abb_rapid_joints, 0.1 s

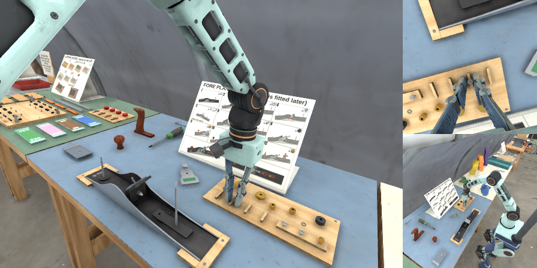R joints -7 40 -18 99 18 44 -20, 542 -61 33, 1 1 -100, 0 100 1, 18. Torso joints 310. Base. Camera 99 -257 423, 74 53 -41, 60 -80 4
MoveAbsJ [-6.6,39.7,-18.4,98.7,17.6,44.1,-20.3], vmax, fine, tool0;
g_MoveTo 17.9;
Set_torso [309.8];
Set_base [0.0,0.0,0.0];

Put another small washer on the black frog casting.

g_MoveTo 8.9;
Set_base [0.0,-0.1,0.0];
